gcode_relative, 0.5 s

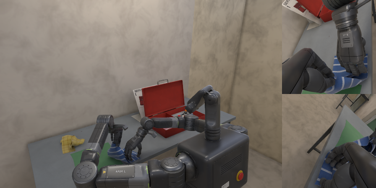R 453 149 21, 0 0 -100, 0 100 0, 36, tips 15 21 124, 21 72 125, 4 73 125, -13 73 122, -28 75 109. L 500 229 127, 0 0 -100, -61 79 0, 0, tips 12 -36 125, 17 -49 125, 4 -49 126, -13 -47 122, -27 -49 109. Base. Camera -382 650 782, 78 -52 -34, -56 -83 -1

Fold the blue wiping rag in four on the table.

T1 G91 G1 X-0.2 Y0.0 Z-6.2 A0.0 B0.0 C0.0 S36.1
